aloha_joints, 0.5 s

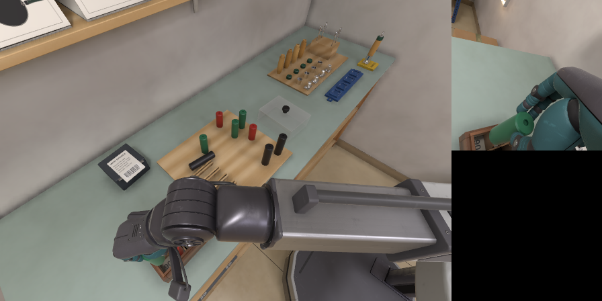R joints -42 98 182 1 -61 -2, 609 526 1072, 1 0 -100, 72 69 0, 23, tips 15 28 122, 24 65 123, 6 65 123, -8 28 64, -17 32 56. Torso joints 676. Base. Camera 438 480 1538, 39 -43 -81, -74 -67 0
[-0.731, 1.717, 0.182, 0.014, -1.065, -0.035, 0.24, 0.015, 0.028, 0.122, 0.024, 0.065, 0.123, 0.006, 0.065, 0.123, -0.008, 0.028, 0.064, -0.017, 0.032, 0.056, 0.676, 0.000, 0.000, 0.000]

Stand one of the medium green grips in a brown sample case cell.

[-0.729, 1.706, 0.182, 0.018, -1.055, -0.038, 0.08, 0.016, 0.042, 0.118, 0.023, 0.058, 0.121, 0.006, 0.058, 0.120, -0.008, 0.028, 0.063, -0.017, 0.032, 0.057, 0.676, 0.000, 0.000, 0.000]
